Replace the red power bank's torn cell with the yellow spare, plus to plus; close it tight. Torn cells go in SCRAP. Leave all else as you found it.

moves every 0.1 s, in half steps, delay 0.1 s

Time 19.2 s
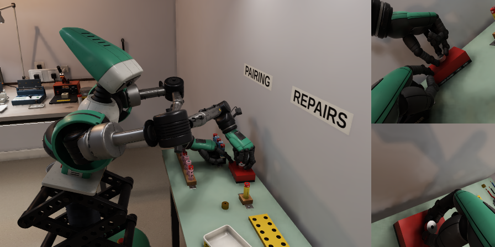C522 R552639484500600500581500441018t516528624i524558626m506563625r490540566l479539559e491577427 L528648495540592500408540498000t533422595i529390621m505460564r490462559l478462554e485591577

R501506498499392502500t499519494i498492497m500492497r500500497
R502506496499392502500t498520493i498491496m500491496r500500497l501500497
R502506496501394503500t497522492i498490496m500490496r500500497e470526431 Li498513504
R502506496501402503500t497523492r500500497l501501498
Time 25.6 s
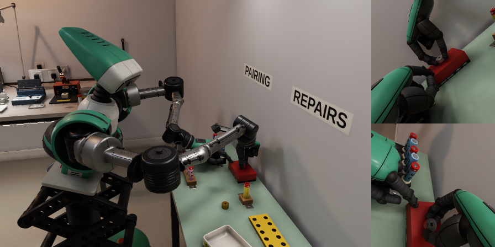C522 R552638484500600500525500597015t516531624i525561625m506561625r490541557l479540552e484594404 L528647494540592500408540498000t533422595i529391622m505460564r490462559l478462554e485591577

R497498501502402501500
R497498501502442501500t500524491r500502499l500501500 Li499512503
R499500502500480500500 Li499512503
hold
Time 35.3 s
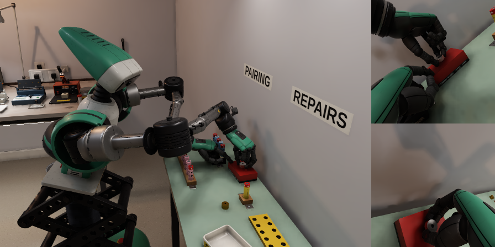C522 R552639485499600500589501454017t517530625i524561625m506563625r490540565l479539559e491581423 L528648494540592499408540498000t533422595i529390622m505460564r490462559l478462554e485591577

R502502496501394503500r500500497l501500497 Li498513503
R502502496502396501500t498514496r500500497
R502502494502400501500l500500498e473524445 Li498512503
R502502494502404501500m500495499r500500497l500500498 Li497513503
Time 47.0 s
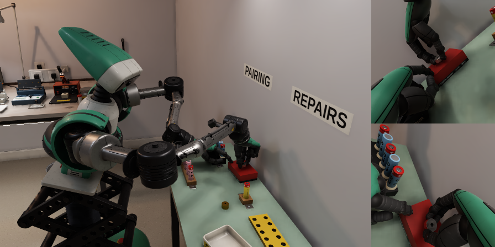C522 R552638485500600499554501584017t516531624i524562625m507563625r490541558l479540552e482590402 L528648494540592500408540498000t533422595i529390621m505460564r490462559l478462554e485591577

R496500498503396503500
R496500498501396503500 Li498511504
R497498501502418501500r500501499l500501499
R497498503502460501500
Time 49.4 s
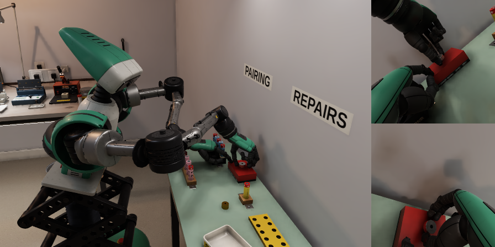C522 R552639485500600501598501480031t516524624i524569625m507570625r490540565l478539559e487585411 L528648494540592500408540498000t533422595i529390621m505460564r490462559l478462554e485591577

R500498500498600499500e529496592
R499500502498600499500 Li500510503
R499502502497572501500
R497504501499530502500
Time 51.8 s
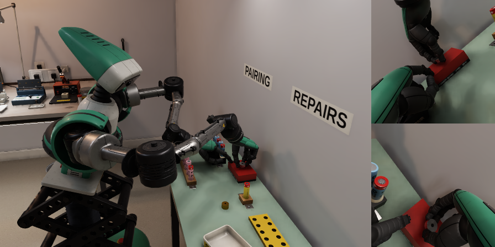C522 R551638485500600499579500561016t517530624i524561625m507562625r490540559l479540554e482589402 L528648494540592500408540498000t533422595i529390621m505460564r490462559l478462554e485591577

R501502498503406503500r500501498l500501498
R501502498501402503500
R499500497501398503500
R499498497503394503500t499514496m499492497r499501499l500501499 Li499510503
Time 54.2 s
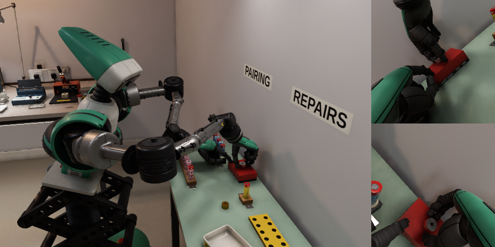C522 R551638485499600500593500537031t515524625i524570625m506570626r490540562l479539557e482586403 L528648494540592500408540498000t533422595i529390621m505460564r490462559l478462554e485591577

R504498500499602497500l500500502
R503498499499604497500r500500501
R502500501498604499500r500500501e533492587
R499500502500602500500
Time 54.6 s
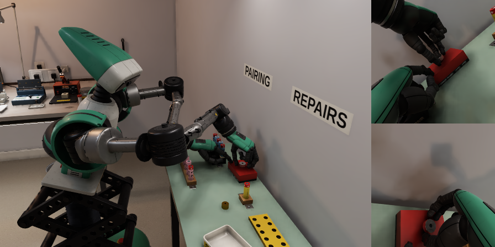C522 R552638485500600501593500463030t515524625i524569625m507570626r490540565l479539559e488582415 L528648494540592500408540498000t533422595i529390621m505460564r490462559l478462554e485591577

R499498502500602500500e525506595
R499500502497576501500 Li499511503
R497502501497534503500
R498502499499508502500
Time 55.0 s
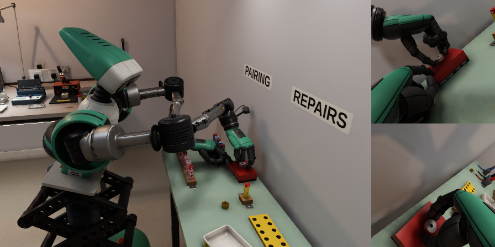C522 R552638485500600500554500416030t515524625i524569625m507570626r490540566l479539560e493583433 L528648494540592500408540498000t533422595i529390621m505460564r490462559l478462554e485591577

hold
Rt500502500m500499500 Li499510503
Rt500507500i500495500m500494500
R502502501
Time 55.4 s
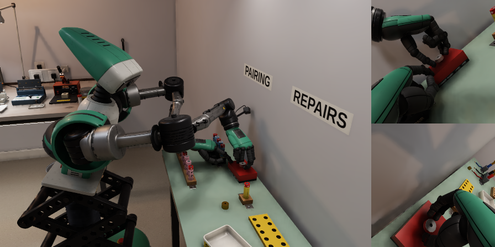C522 R552639485500600500553500415029t515525625i524569625m507569626r490540566l479539560e494583434 L528648494540592500408540498000t533422595i529390621m505460564r490462559l478462554e485591577

R502502501500498500500t500506500i500495500m500494500
Rt500501500i500495500m500494500
R502500501500498500500i500495500m500499499
R502500501499496502500t501503499i500499500m500498499
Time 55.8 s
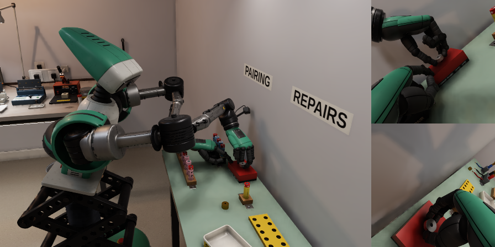C522 R552639485500600500554500416019t514529625i524563626m507563626r490540566l479539560e494583434 L528648494540592500408540498000t533422595i529390621m505460564r490462559l478462554e485591577

R502502501499492502500t501510497i499499499m500496498r500500499l500500499
R502502501500488500500t502515496i499496498m499493498r500500497l500500497
R503502499502462501500t501513497l501500497
R503502497502426501500r500500497e484490430
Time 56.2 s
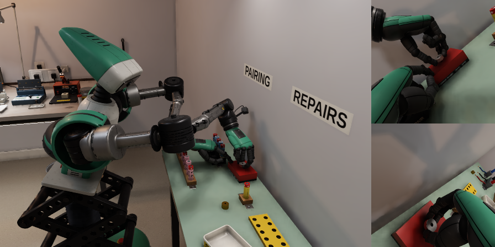C522 R552639485500600500562500421017t515531624i524562625m506563626r490540564l478539558e493583433 L528648494540592500408540498000t533422595i529390621m505460564r490462559l478462554e485591577

R503502497501402503500t501513497r500500497l501501498
R503504497499394502500t501515496i499496499l501501498e469498409
R503504499499394502500t500517495i499495499m500494497r500500497l500500498
R501504498501394503500r500500497l500500498 Li499511504
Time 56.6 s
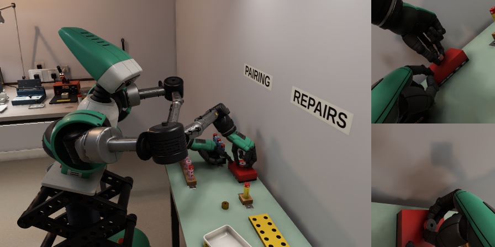C522 R552638485499600500598500482016t516530625i523561625m506562625r490540561l479540555e488582416 L528648494540592500408540498000t533422595i529390621m505460564r490462559l478462554e485591577

R502504496503396503500l500500498e470522438
R501504498501402503500t499516495r500501497l500501498
R501504498502406501500
R501504498504408502500
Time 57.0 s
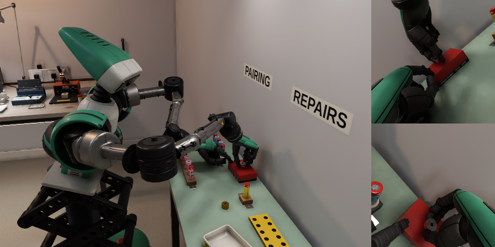C522 R551638485499600499584501554016t516531625i524562625m505562625r490541558l479541553e482586403 L528648494540592500408540498000t533422595i529390622m505460564r490462559l478462554e485591577

R501504498503410503500t499515495i499494498m501492497r499501499l500501499
R500504500501408503500
R498502499501404503500e528526542 Li499511503
R496500498501398503500t499515495r500502499l500500499
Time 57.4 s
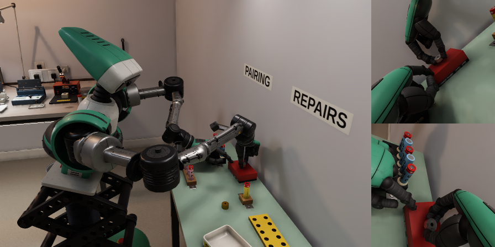C522 R552638484500600499532500595016t515531624i524562625m506563625r490542556l478542552e484593404 L528648494540592500408540498000t533422595i529390622m505460564r490462559l478462554e485591577

R496500498501396503500
R497498501503426503500
R499498502502468501500
R497500501500492500500
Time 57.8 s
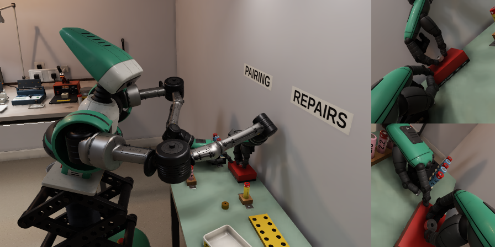C522 R551638484499600501472499596016t513531624i524561625m507563625r490543556l478542551e491597418 L528648494540592500408540498000t533422595i529391621m505460564r490462559l478462554e485591577

hold
R499500502
Rt502515496i499496499m500493498 Li500510503
R499498502498504499500t501507498i500498499m500497499
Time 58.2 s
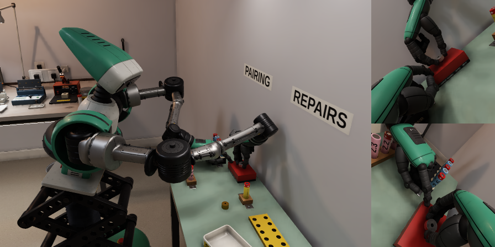C522 R551638484500600501470499595016t513530624i524561625m507563625r490543556l478542551e491597419 L528648494540592500408540498000t533422595i528391621m505460564r490462559l478462554e485591577

R499498502498512499500t500499500i500501500m500501500e495492487
R501500503500524500500
R501500503500538500500t500499500i500502500m500502500 Li499509503
R502502501498562499500t500499500i500503500m500503500
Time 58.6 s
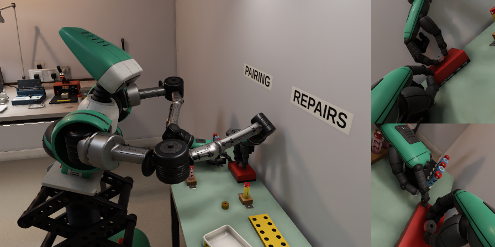C522 R551638484500600500483500598020t512527625i524562625m507564625r490543556l478542551e490596417 L528648494540592500408540498000t533422595i529391621m505460564r490462559l478462554e485591577

R503502499498586499500t501498500i500504500m500504500e466480432
R503502499499596497500t502496499i500506500m500505500r500498504l501499504
R503502499501594498500t502497500m500503500r500499503l500499503
R504502502501592498500t502499500r500498507l501498506
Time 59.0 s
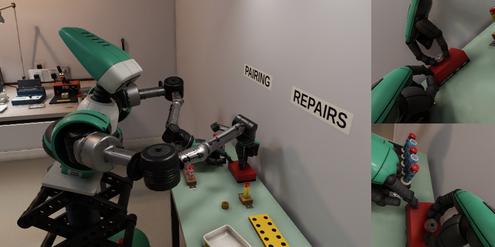C522 R551638484500600499544501590028t513524624i524567625m507568625r490542558l478541553e484593404 L528648494540592500408540498000t533422595i529390621m505460564r490462559l478462554e485591577

R504502500499592497500i500501501r500499504l500499503e490458494
R504500500499594497500r500500504l500500503
R504498502501598498500r500500502l500500502 Li500510503
R504500502501602498500r500500502
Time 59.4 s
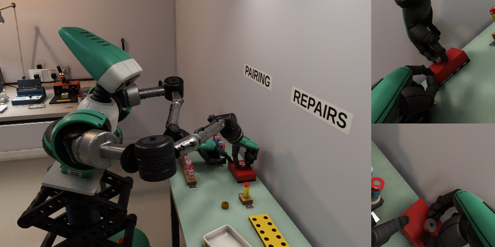C522 R551638484499600500591501542030t515524625i524569626m507569625r490541563l478540557e482585402 L528648494540592500408540498000t533422595i529390621m505460564r490462559l478462554e485591577

R504500500499602497500r500500502e530478562
R502498501499602497500r500500502l501500501
R502498501498602499500r500499501e532486585
R502498501498602499500r500499501
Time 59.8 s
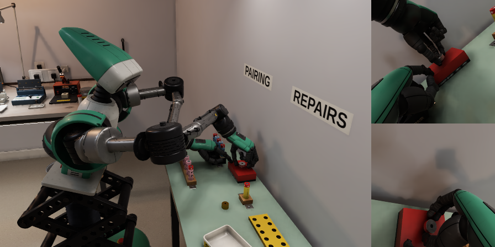C522 R552638485500600501595500468030t515524625i524569626m507569625r490541565l479539559e487581414 L528648494540592500408540498000t533422595i529390621m505460564r490462559l478462554e485591577

R499500502498602499500l500500501 Li499510503
R497502503499586502500e518506581
R497502501499546502500
R500500500497514501500
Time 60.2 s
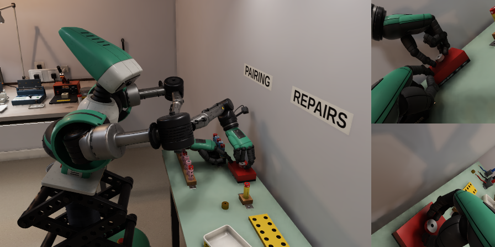C522 R552638485500600501555501417030t515524625i524569626m507569625r490540566l479539559e493581432 L528648494540592500408540498000t533422595i529390621m505460564r490462559l478462554e485591577

hold
R500502500
hold
Rt500503500i500497500m500498500
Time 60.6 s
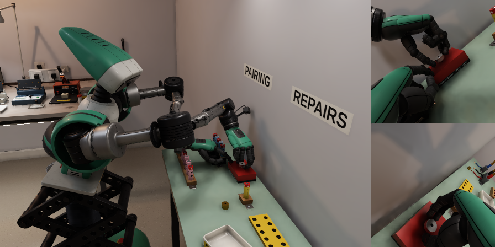C522 R552639485500600500553500415030t515524625i524569626m507569625r490540566l479539560e493581434 L528648494540592500408540498000t533422595i529390621m505460564r490462559l478462554e485591577

Rt500506500i500494500m500495500
Ri500494500
R500500500502498501500t500505500i500493500m500495500
Rt500502500i500494500m500495500
R500500500500496500500t500500499i500493500m500499500 Li499510504
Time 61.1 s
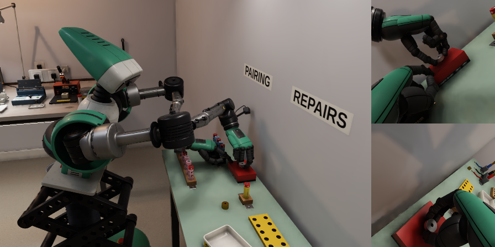C522 R552639485500600500554500416019t515529625i524562626m507565626r490540566l479539560e493581434 L528648494540592500408540498000t533422595i529390621m505460564r490462559l478462554e485591577

Rt500506499i499497499m499498499
R502502501500492500500t501512497i499496498m499496498r500500497l500500498
R502502501500486500500t501517496i498493497m499493497l501500497 Li499510503
R503502499499456502500t501513496i499493497m500494497r500500497 Li499509503
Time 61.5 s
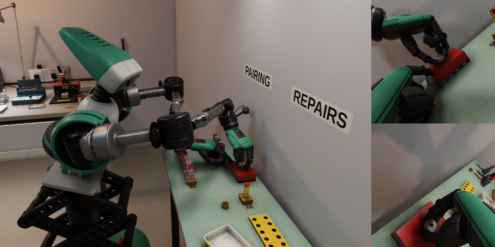C522 R552639485500600500557500418017t515530625i524561626m506564626r490540566l479539559e493581433 L528648494540592500408540498000t533422595i529390622m505460564r490462559l478462554e485591577

R503502497499418502500t501513496i499492497m500493497r500500497l501501498
R502504496501398503500t501514496r500500497l500500498e472494406
R502504496501394503500t501516495l500500498 Li499509503
R503504497501394503500t500516495i498493498r500500497l500500498 Li499510503
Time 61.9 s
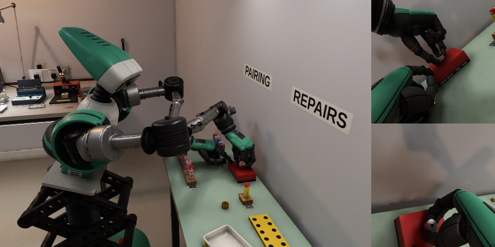C522 R551638485499600500591500457016t516530625i524559625m506562625r490540562l479540556e489580420 L528648494540592500408540498000t533422595i529390622m505460564r490462559l478462554e485591577

R503504497501394503500m500494498l500501498e466520425
R502504496501396503500r500501497l500501498 Li499509503
R502506496502402501500 Li499510503
R502506496502406501500l500501498
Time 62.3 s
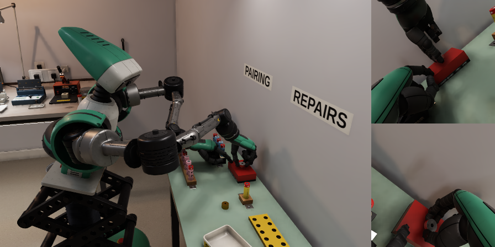C522 R551638485499600499594501535016t516531624i524560626m506562625r490540559l479541553e483583404 L528648494540592500408540498000t533422595i529390621m505460564r490462559l478462554e485591577

R501504498501410503500t499515495r500501499
R501504498503408503500 Li499510502
R501504498503402503500
R501502498501394503500r499501499
